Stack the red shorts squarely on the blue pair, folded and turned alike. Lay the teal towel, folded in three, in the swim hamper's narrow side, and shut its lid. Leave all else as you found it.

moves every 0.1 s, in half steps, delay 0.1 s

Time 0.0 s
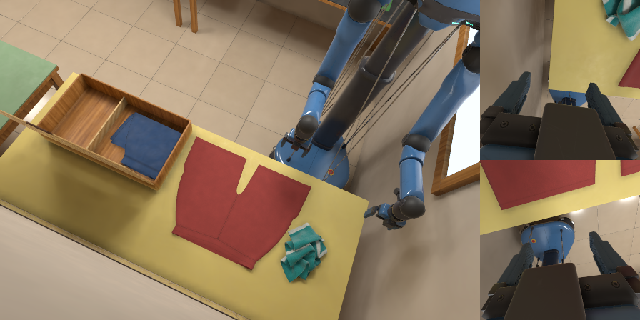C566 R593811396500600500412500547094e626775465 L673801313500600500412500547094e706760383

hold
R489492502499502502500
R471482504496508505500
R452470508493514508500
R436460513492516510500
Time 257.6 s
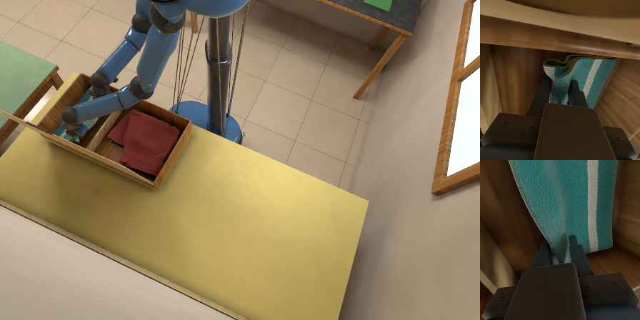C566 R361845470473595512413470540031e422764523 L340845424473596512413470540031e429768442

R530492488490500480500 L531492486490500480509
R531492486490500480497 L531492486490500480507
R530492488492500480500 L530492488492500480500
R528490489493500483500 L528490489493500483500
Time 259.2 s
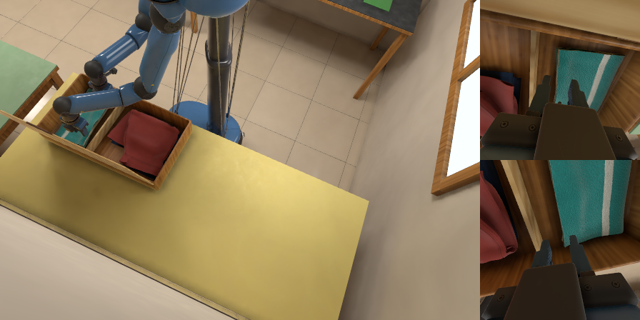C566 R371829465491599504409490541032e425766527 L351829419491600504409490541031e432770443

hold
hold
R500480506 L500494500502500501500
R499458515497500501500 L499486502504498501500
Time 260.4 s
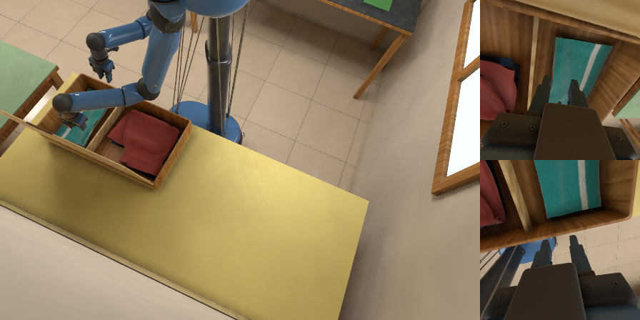C566 R373813486486599496410489542032e433773543 L352819422485598513408482535031e434771443

R509498580495500502500 L507480511508496503500
R511498576495502502500 L504480512508496503500
R509500574496502505500 L504482512506496502500
R508500571496500505500 L506482513507496505503
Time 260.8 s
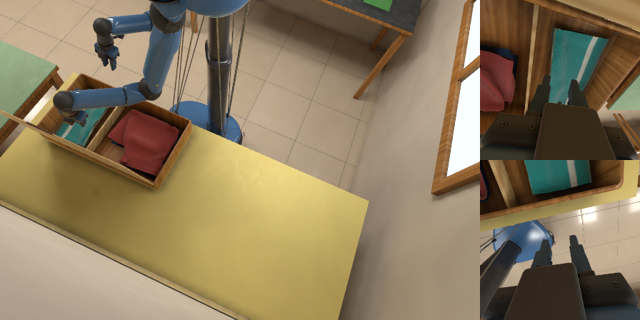C566 R375813503484598492410489543032e443776555 L353814424483597517408478532031e436771443

R508500571495500502500 L507482515507498505500
R508502571495500502500 L509484516508498503500
R510502572494500504500 L508484518508496503500
R512502572494500504500 L508484518506496502500
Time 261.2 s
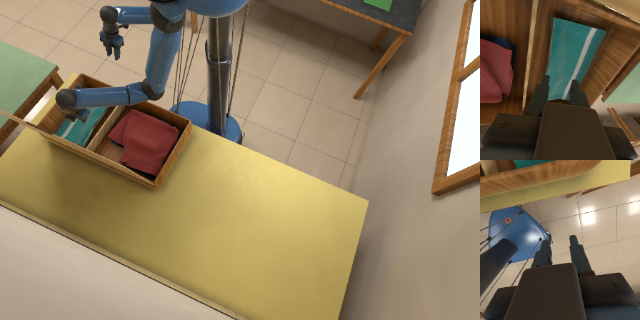C566 R377813519482598488411489543032e454776563 L355810428480595522408474528034e439772444

R512502572497500503500 L510484520506496502500
R510504572497500503500 L511486521507496505500
R510504572494500504500 L511488523507498505500
R512504572494502504500 L511488523508498503500
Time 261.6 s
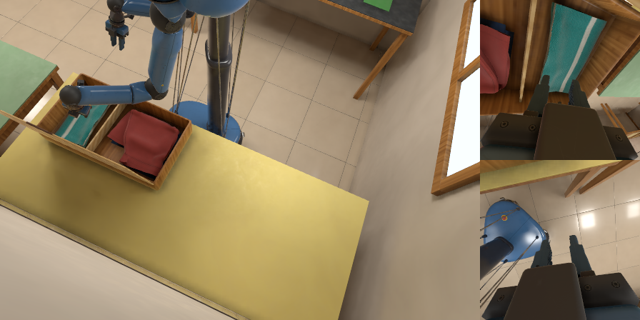C566 R380814536479596484411488544032e466775566 L357807432476594526408470524034e442773445

R512506572497502503500 L511488523508496503500
R511508568497500503500 L511488523506496502500
R510506555497500503500 L510492520506498502500
R505504538497500501500 L505494515
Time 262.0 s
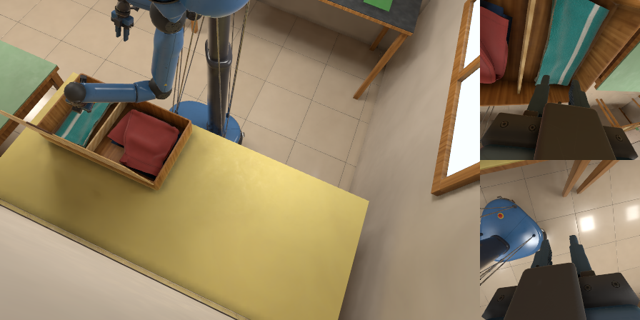C566 R383815551476595480411488545032e475773560 L359804438474592530408467521034e446774447

R501502520
hold
L500500500
hold
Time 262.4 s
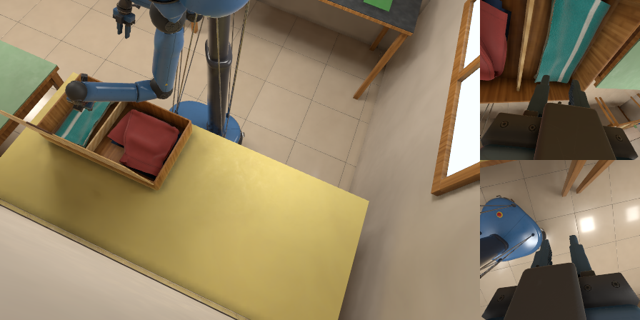C566 R383815555476595479411488545032e476773557 L360804439474591530408467520034e447774447

hold
hold
L502500501
R500500500
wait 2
B500499503
B500496511
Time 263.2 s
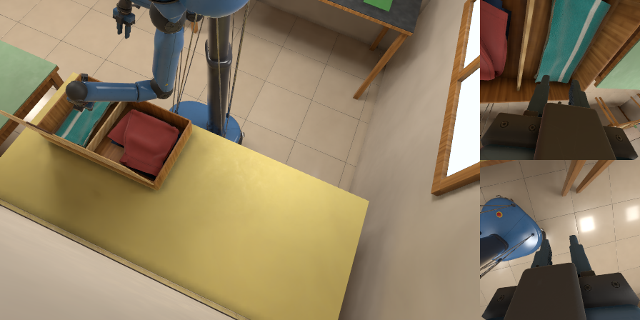C566 R383815554476595479411488545032e476773558 L360804439473591530408467520034e447774448

B499492522
B499487533
R501500503499500502500 L501498503 B500483544
L501498503 B500480553
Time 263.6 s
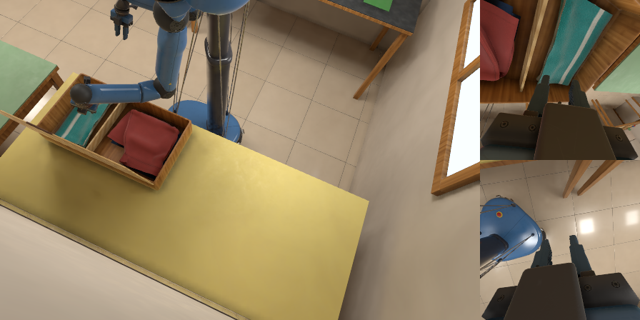C566 R380815551477595478409487539032e472772561 L365804435472591529407467514034e451774449

B500477561
B501474568
B501473572
B500472574
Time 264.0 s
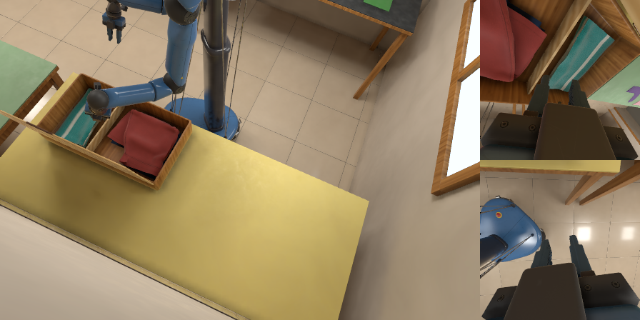C566 R372815543481595473403487521032e462772569 L379804425467591523406467497034e461774455

B500472575
B501472574
B501473571
B500475566
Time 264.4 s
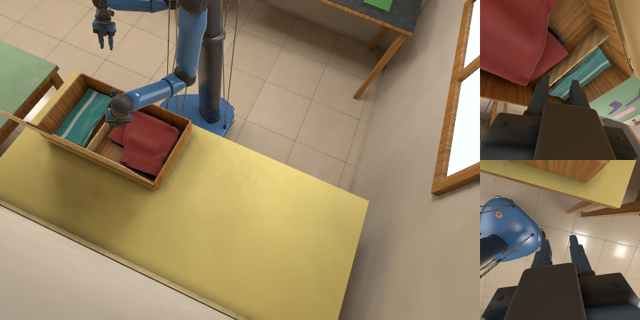C566 R365815531488595470401487498032e446772576 L398804417462591515409466475034e471775465

B500478559
B500481550
B500485540
B500489531
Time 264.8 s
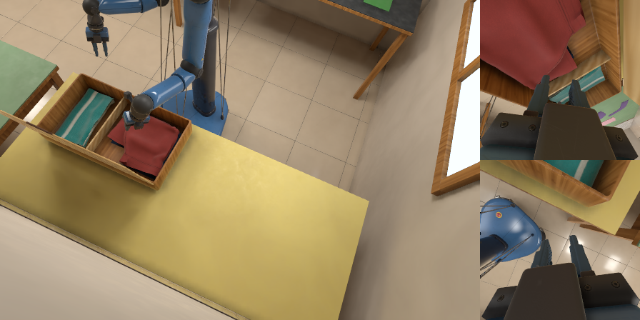C566 R361815520494595468403487480032e432772579 L415804415460591507415467459034e478775475

B500493520
hold
hold
hold
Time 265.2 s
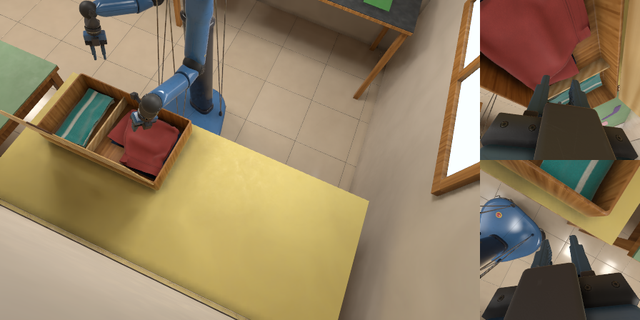C566 R360815515496595468404487474032e427772580 L421804414460591505418467453034e480775479

L500500500499500502500
hold
hold
L494484494499498504500
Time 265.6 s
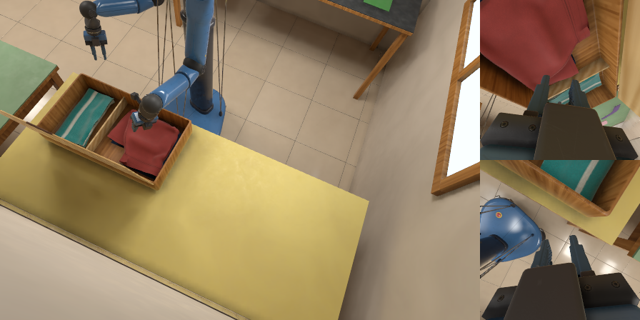C566 R361815515496595468404487474032e428772580 L421804414459591505418466453034e480775479

L486468484497496508500
L481454476498494512500
L476444472496492516500
L474438471494492517500
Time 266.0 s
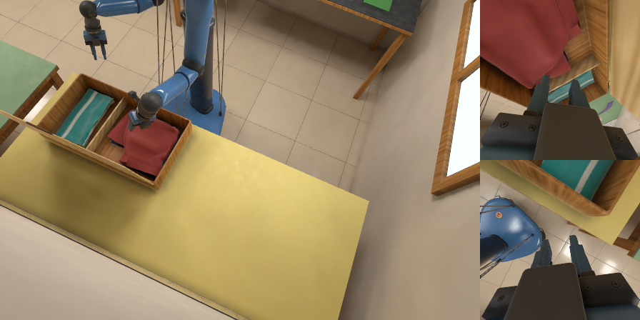C566 R361815515496595468404487474032e428772580 L418798411454589502422461452034e479774476

L474436471494492517500
L473436469496492518500
L473438469496492518500
L472438471496492518500
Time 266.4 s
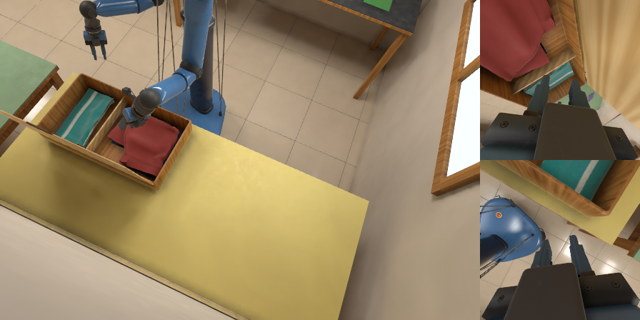C566 R361815515496595468404487474032e428772580 L412784404443582496431449449034e476772471

L472438471496492518500
L472438471494494517500
L472438471495492515500
L472438473501492515500
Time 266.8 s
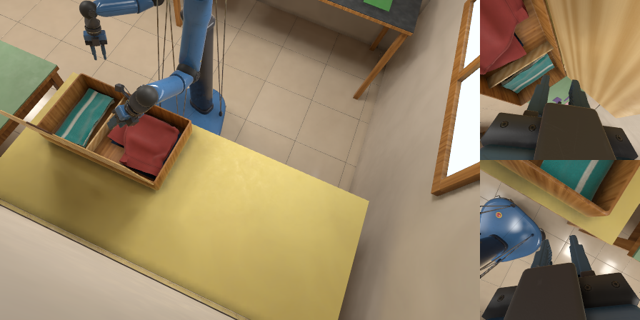C566 R361815515496595468404487474032e428772580 L406770398433574489441439447034e474770465

L473438473506494513500
L473438475514494507500
L472436477522494504500
L471434479525494503500
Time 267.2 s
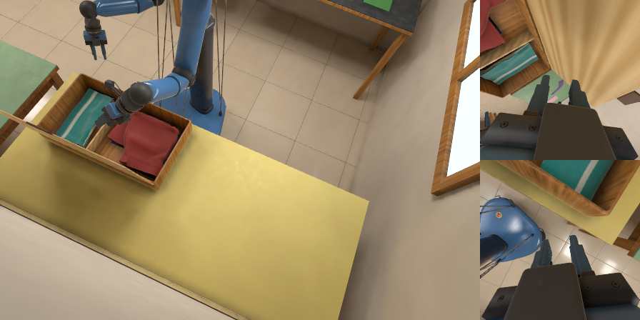C566 R361815515496595468404487474032e428772580 L399756392428568489450437441034e469765455

L473434480523494502500
L471436479522496504500
L471438479524496504500
L472440477525494503500
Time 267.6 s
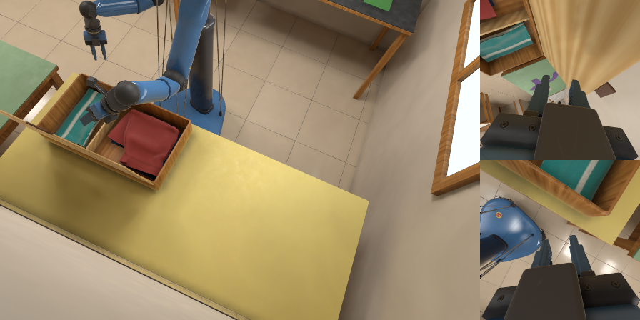C566 R361815515496595468404487474032e428772580 L393742387427568499454448428034e462755442

L471446475525494503500
L469454474525496503500
L468462471523496500503
L467468467525496496500
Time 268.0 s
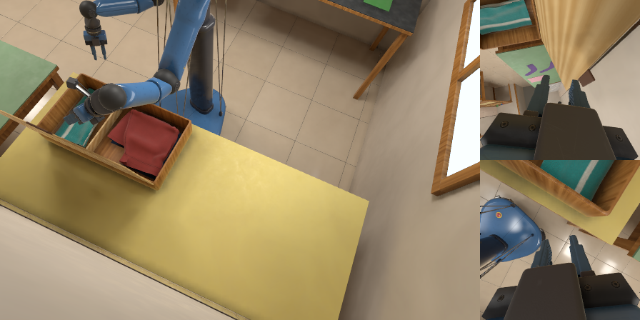C566 R361815515496595468404487474032e428772580 L386730381425566509457463418034e457742431

L468472465526496492505
L467478462527496491500
L467482462524498492500
L473486469519498494500
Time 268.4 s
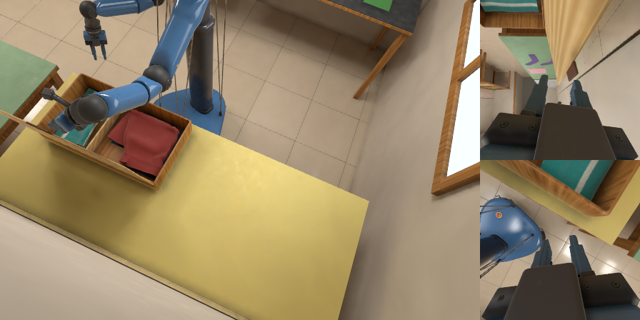C566 R361815515496595468404487474032e428772580 L378724374429567521458483411039e451726422

L482492479512498496500
L491496490505498498500
hold
L500500500500500500500
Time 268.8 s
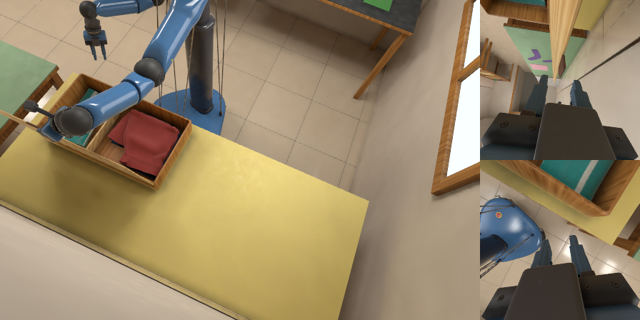C566 R360815515496595468404487474032e428772580 L374722369431567528458495409039e448714418

hold
hold
hold
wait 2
L500498500
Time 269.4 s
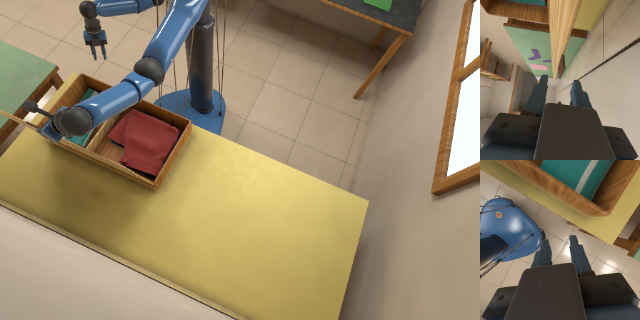C566 R361815515496595468404487474032e428772580 L374722368431567528458495409039e448713418

hold
hold
hold
L493508502
L485516507500500500496
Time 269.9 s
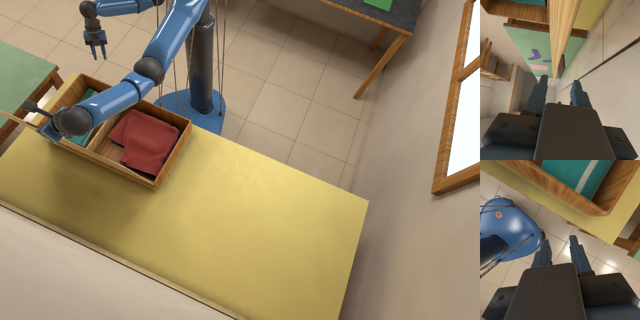C566 R361815515496595468404487474032e428772580 L374722368431567528458495409039e448713418

L477524511
L471528511500500500494
L468532512
L469532514
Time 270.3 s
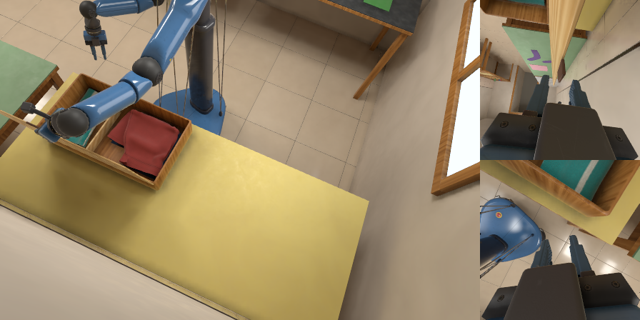C566 R361815515496595468404487474032e428772580 L369727370431567528458495409033e446715419

L469530514
L470530512500500500496
L478524509
L485514505
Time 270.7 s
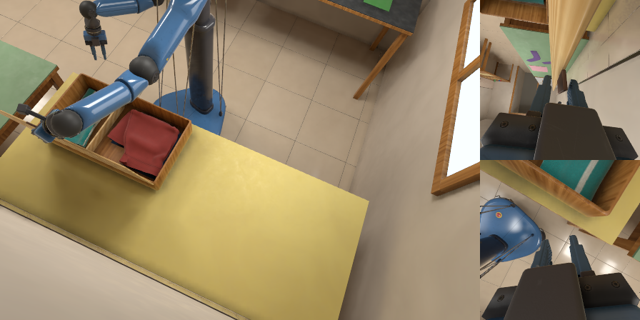C566 R361815515496595468404487474032e428772580 L362734373431567528458495409029e443717422

L492506504
hold
hold
L502498501500500500491
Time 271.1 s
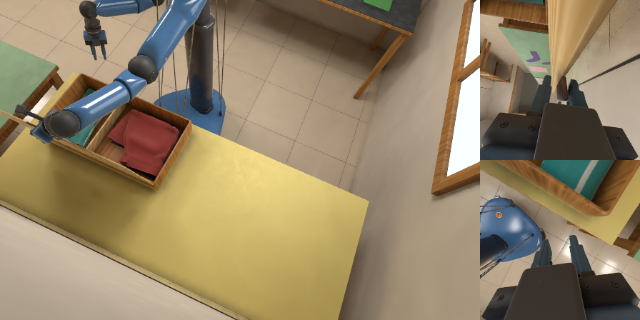C566 R361815515496595468404487474032e428772580 L360736374431567528458495409029e442717423

hold
L500500500
hold
hold
hold
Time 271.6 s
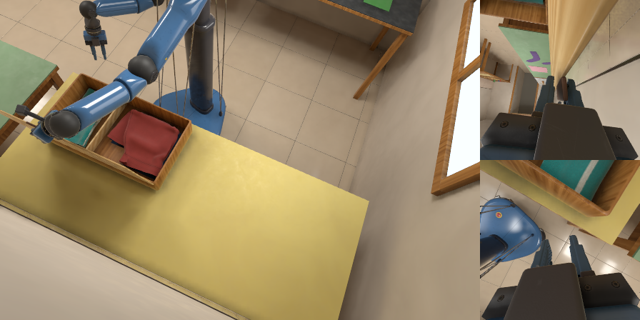C566 R361815515496595468404487474032e428772580 L360736374431567528458495409020e442717423

L500498500498500499494
hold
L501500503500500500497
hold
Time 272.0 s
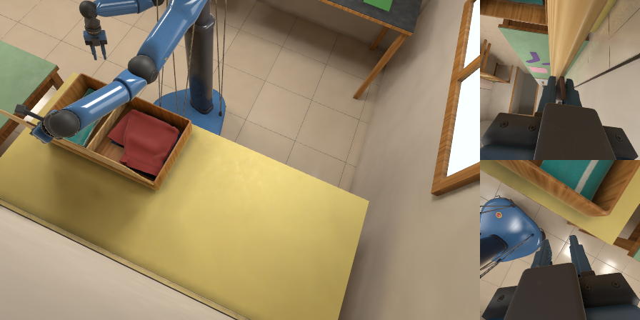C566 R361815515496595468404487474032e428772580 L360736374432567528458495409015e442717423

L500500500
L498500499499498502496
L498500499499498502509
L500500500
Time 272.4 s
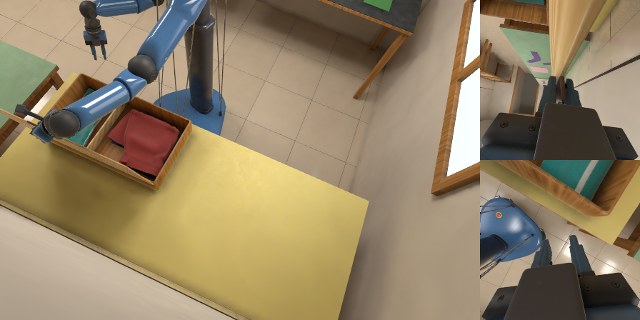C566 R361815515496595468404487474032e428772580 L360736374432567529458496410015e442716423

L502498507497498503500
L507496515494498504500
L512496526494498506500
L516494533494500506500
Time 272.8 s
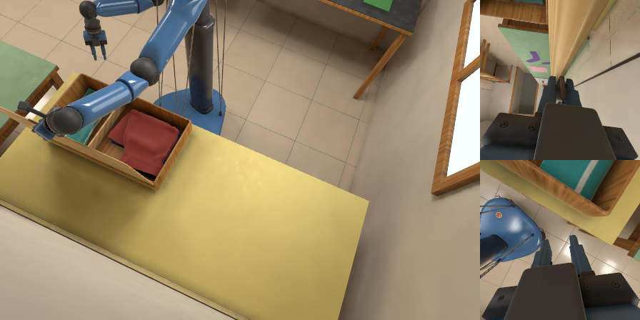C566 R360815515496595468404487474032e428772580 L361735377430566526458492409015e443721424

L517496540494500506500
L520496545493500508500
L522498551490502509500
L523498553490502509490
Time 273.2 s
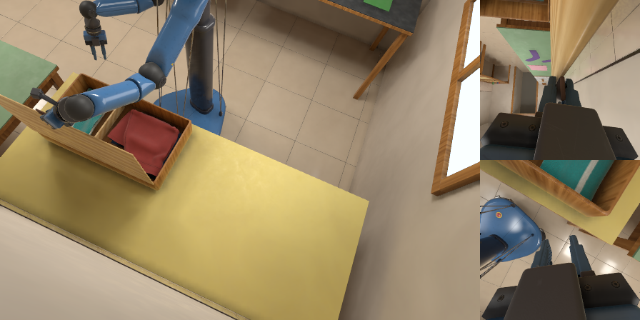C566 R361815515496595468404487474032e428772580 L365734386426564522459484410014e446734430

L523500553490502509500
L523502553490502509500
L521504548491502507500
L512502526
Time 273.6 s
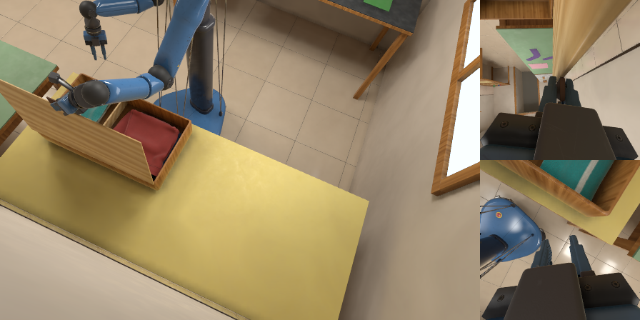C566 R361815515496595468404487474032e428772580 L371735398422560518460474412013e451747439

hold
hold
L505502510497500503503
L513504524494498506500
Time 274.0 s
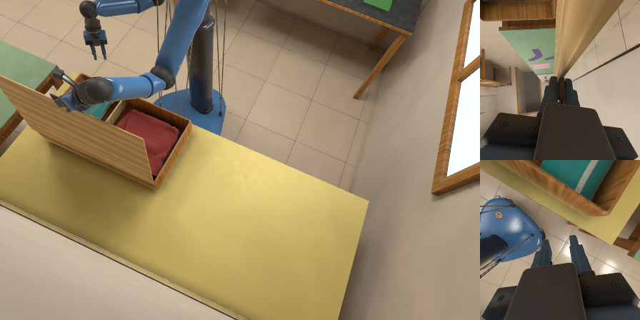C566 R361815515496595468404487474032e428772580 L372735400422560519458474413011e452749441

L517506534490496509500
L521508542490498511500
L522510546490500511500
L523514549490500509500
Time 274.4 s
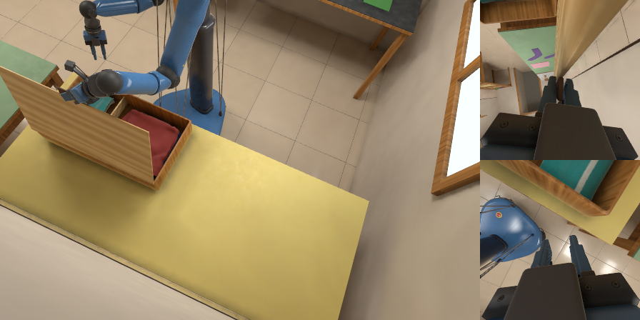C566 R360815515496595468404487474032e428772580 L376736408419557515460466415015e456756447

L523516549488500509500
L520518550488502509500
L520520550488502509500
L522522551489502507500
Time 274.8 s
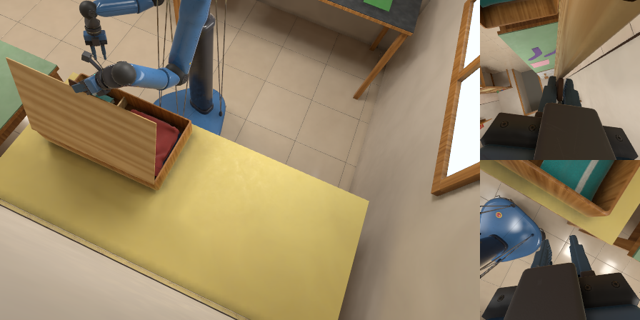C566 R361815515496595468404487474032e428772580 L381740419415552510463456419015e462765458

L521524548489502507500
L520524545488502509500
L520526545491502507500
L520528545491502507500
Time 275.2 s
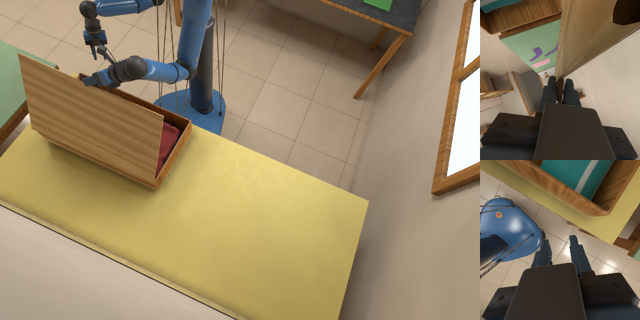C566 R361815515496595468404487474032e428772580 L386746430412548507465446423015e471772471

L520532544489502507500
L520532544487502506500
L519534541489502507500
L517536540489502507500
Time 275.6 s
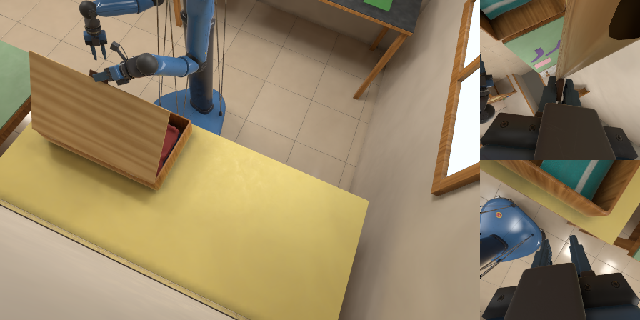C566 R361815515496595468404487474032e428772580 L390753440410544504467438429015e481776485

L517538540489500507500
L518538538488500509500
L517538536489502507500
L515540535489502507500
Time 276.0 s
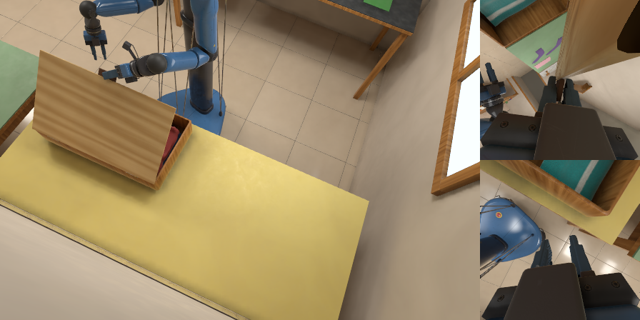C566 R361815515496595468404487474032e428772580 L394761449408539501470431434015e493776501

L516542533489502507500
L516544533487502506500
L514546533487502506500
L514546531489500507500
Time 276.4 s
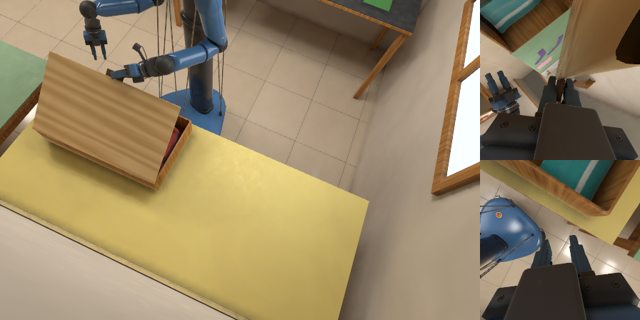C566 R361815515496595468404487474032e428772580 L398771457406534499473423442015e504773512

L515546529490500505500
L513546528488502504500
L511548528487502506500
L512550526489500507500
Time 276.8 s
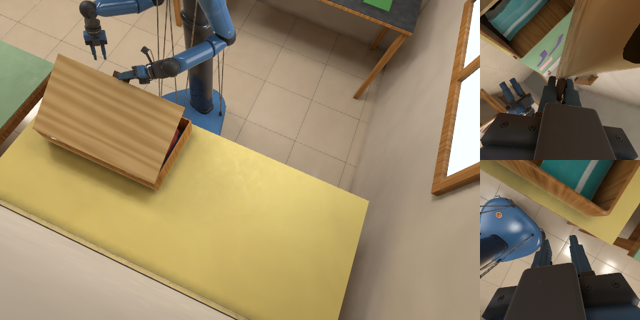C566 R361815515496595468404487474032e428772580 L401782463404529497476417449015e514769520

L513550524490500505500
L511550523488502504500
L510552520487502506500
L508550518487500506500
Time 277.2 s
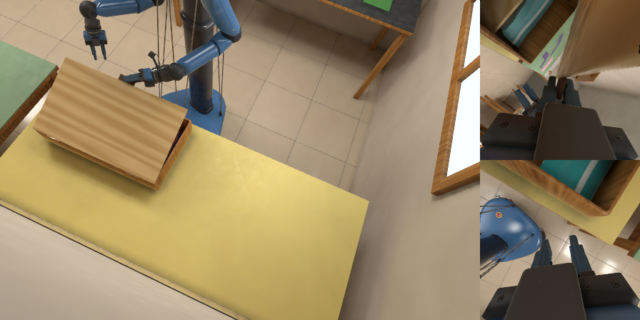C566 R361815515496595468404487474032e428772580 L403793468403524495480412457015e520766522

L507548517488500504500
L507548515490500503500
L506546513490500503500
L506544513490500505500
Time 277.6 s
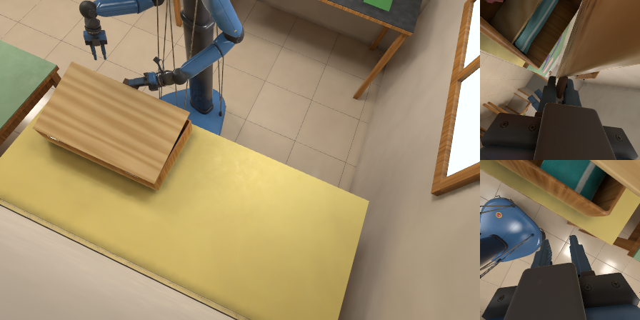C566 R361815515496595468404487474032e428772580 L405805472402520493484408464015e523765520

L505542510490500505500
L504538508490500503500
L502532505493500502500
L501528503493500502500
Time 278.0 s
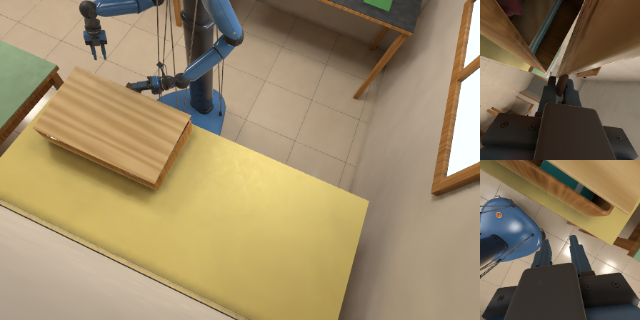C566 R361815515496595468404487474032e428772580 L406814474402516491487405471015e523766518

L501524503495500502500
L501518503496500501500
hold
L500502500
